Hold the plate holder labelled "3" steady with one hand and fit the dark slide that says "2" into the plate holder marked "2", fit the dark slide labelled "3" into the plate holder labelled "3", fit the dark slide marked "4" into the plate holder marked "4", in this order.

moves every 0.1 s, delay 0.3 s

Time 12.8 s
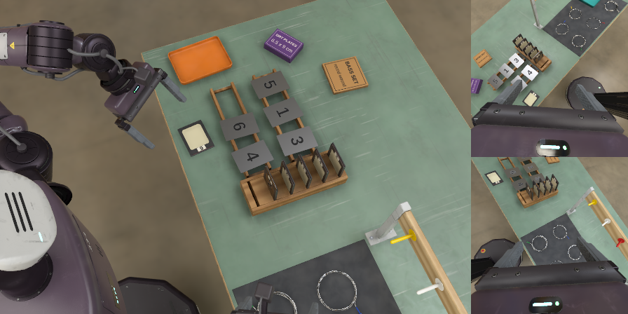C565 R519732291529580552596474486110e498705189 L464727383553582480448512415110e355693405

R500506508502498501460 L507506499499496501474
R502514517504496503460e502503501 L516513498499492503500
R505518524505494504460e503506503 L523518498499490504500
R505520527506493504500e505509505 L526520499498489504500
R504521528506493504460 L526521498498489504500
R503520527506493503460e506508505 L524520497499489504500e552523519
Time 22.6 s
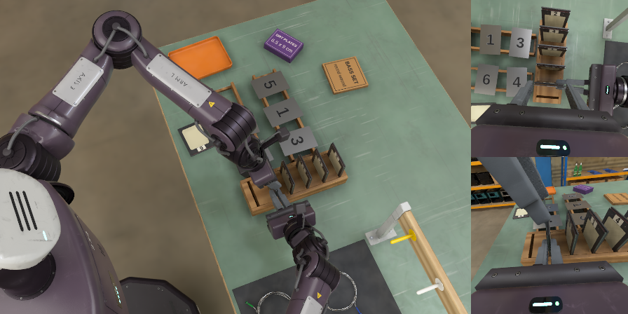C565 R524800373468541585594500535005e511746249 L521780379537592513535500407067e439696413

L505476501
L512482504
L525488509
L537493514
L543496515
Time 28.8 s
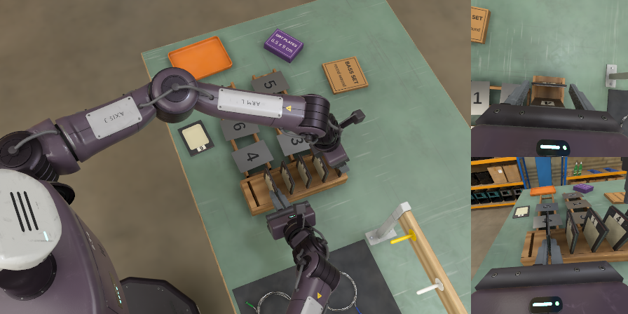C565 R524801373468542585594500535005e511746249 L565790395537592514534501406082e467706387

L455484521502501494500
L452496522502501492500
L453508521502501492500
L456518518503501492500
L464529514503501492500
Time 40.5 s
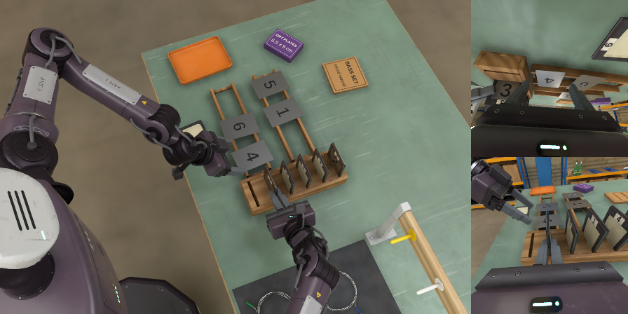C565 R524801373468542585594500535005e511746250 L500804399559576526459500591082e397721421

hold
hold
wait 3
L499505499500500500496
L499512498
L499515498500500501500
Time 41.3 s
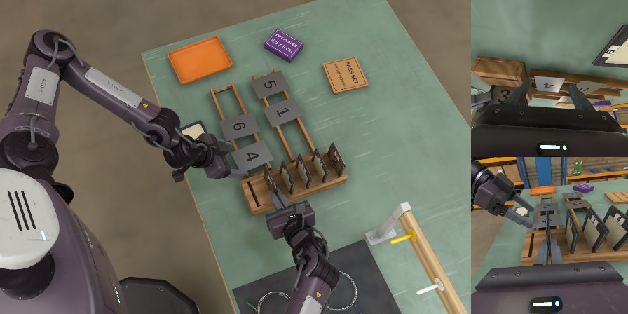C565 R524801373468542585594500535005e511746250 L499805398559576526459500591082e397721421

L500513499
L500507498
L499502498
hold
L499499499500499500480
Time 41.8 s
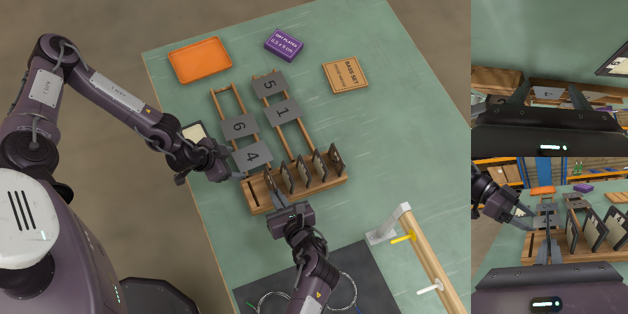C565 R524801373468542585594500535005e511746250 L500812398558577526459500591078e399724421

hold
hold
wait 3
L499493499e502495502
L499485499
L500474499
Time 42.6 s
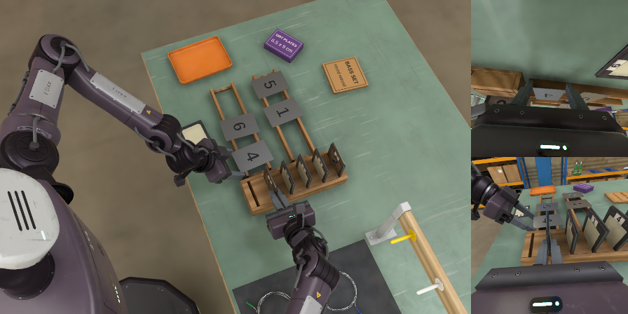C565 R524801373468542585594500535005e511746250 L499812398558577526458500591067e399724421

L500466498501501500500
L501460499502503500500
L502459499504506502500
L505458499511514504500
L507459498519523507500
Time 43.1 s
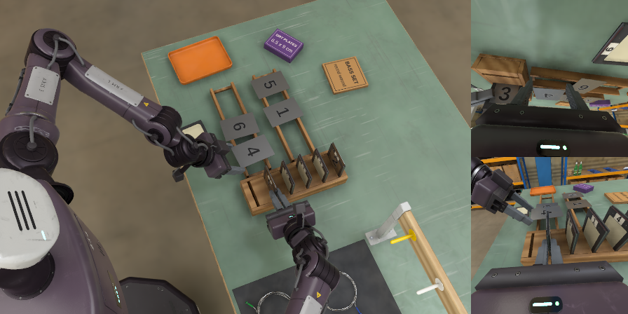C565 R524801373468542585594500535005e511746250 L499800398559577526460500592067e396718422

L511460497526531509500
L515461497529536510500e517489501
L520463496530537511500e523489502
L525466496531536511500e529491501
L530471495532535510500
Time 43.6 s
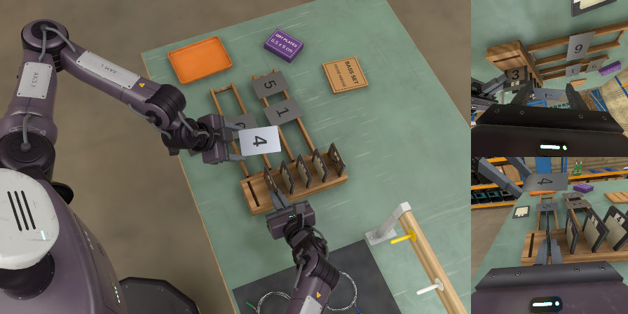C565 R524801373469542585594500535005e511746250 L504777398561575526501466594067e400712423

L533475494532535510500
L535479494532535510500
L537483494533535510500
L538487494533535510500e532490492
L539490494533535510500e531488492
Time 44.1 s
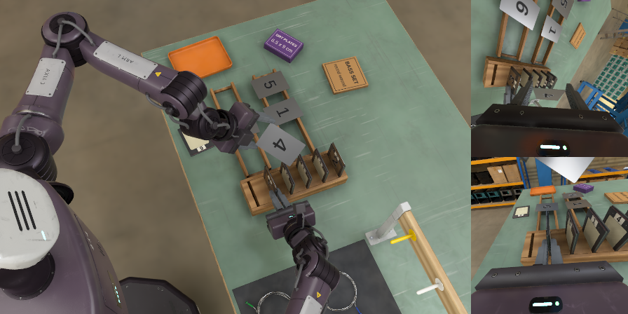C565 R524801373468542585594500535005e511746250 L520761396565571527562430537067e416708422

L539493494534534510500e531490489
L538496494534534510500e531489489
L535501494534533510500
L531505495533531509500
L523510496527525507500
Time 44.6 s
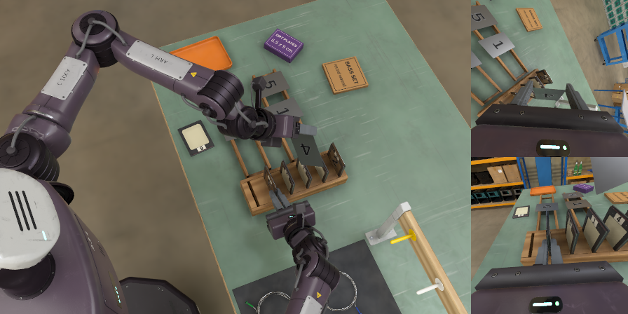C565 R524801373468542585594500535005e511746249 L542756393569568527569450448067e433702417

L515513497520519505500
L507514498512512503500
L501513498506505502500
L499509499
L499505499
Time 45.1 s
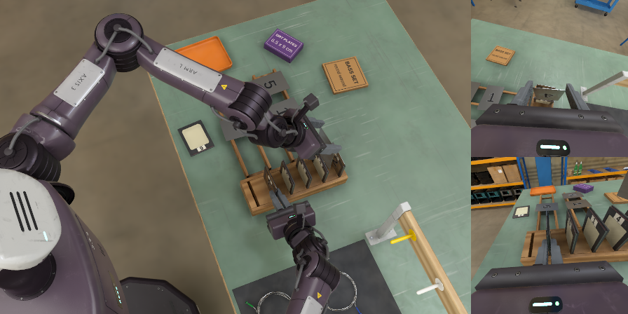C565 R524801373468542585594500535005e511746249 L556761391572564526537496407067e441700412

hold
hold
L498499499500501500500
hold
L499499499
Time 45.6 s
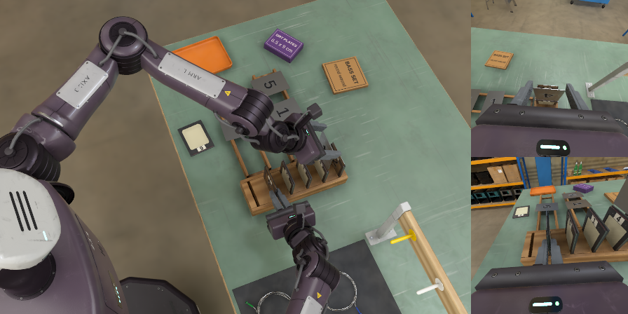C565 R524801373468542585594500535005e511746249 L556765391572564527535500406067e442701412

hold
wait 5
L498500499
hold
hold
hold
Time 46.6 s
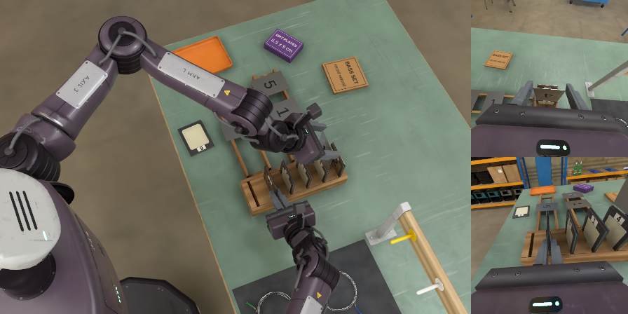C565 R524801373468542585594500535005e511746249 L556765391572564526534499406067e442701412

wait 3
L499500499501499499500
L499501499
L500502499
L500503500
L499504500
L499504499
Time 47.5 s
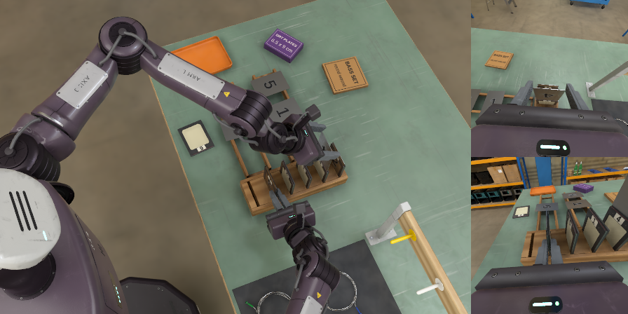C565 R524801373468542585594500535005e511746249 L556766391572564527535500406067e442701412

L499502499
hold
hold
L499509499
L499520499
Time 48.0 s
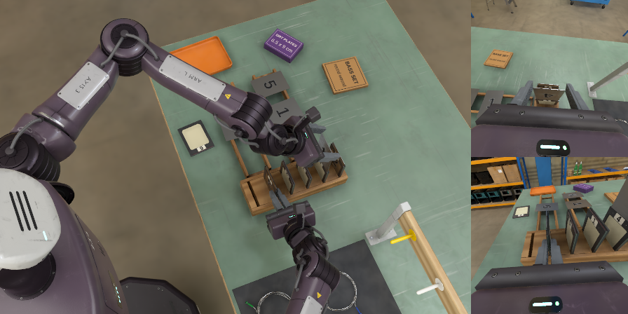C565 R524801373468542585594500535005e511746249 L556768391572564527535500406067e442702412

L499528499
L499530499e507511495
L499530499
L498528499
L498523499
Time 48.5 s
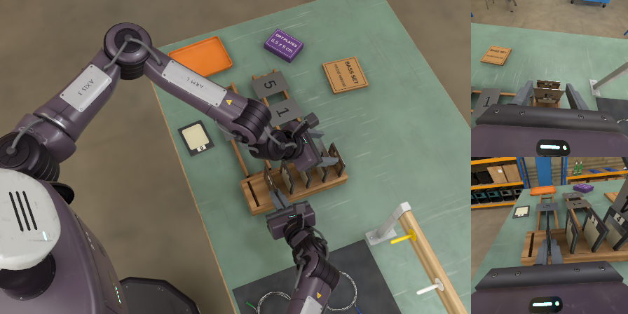C565 R524801373468542585594500535005e511746249 L556778391572564527535500406067e444706411

L499516499
L499508499
hold
hold
R499499499500500500510 L498500499500500501510
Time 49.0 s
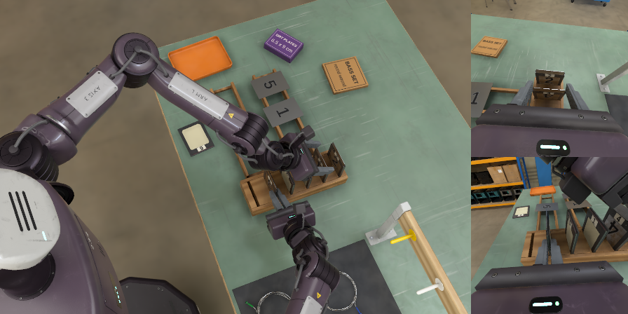C565 R524801373468542585594500535005e511746249 L556789391573563527535500406067e445710409

R499499499500500500514
hold
L499499499
hold
R499498498 L499496499
R502495491 L498489499500500501500
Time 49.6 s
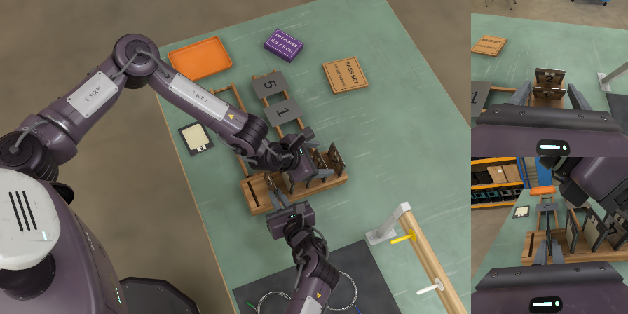C565 R524801373469542585594500535019e511746249 L556790391572564527535500406077e445710409

R505490483 L496480500499500503500
R508479474 L487469503496500509500
R511470468 L476463507494500515500
R510467471 L471465509493500517500e494476504
R506470479 L471473509493500518500e498479500
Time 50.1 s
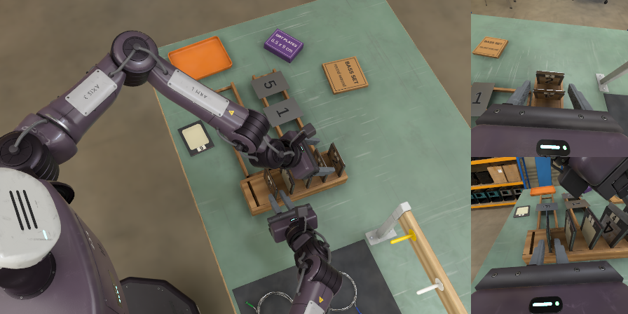C565 R525798368469542585594500535019e512744242 L554784392570567526535500406077e443706411

R504478487 L478483507494500516500e505484496
R502487493 L486491504495500513500
R500494497 L493496501498500508500
hold
hold
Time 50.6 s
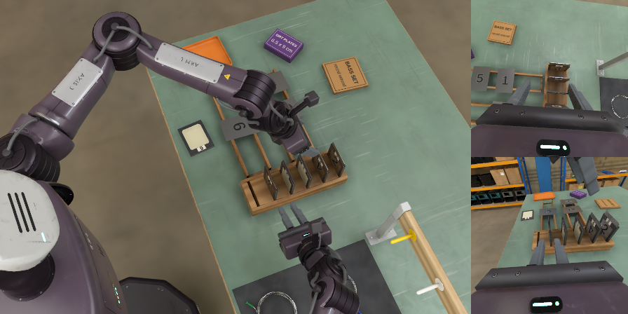C565 R530783356469542585594500534019e514739231 L542769396547587517535500406077e441696412

hold
L498499500
hold
L498499501
hold
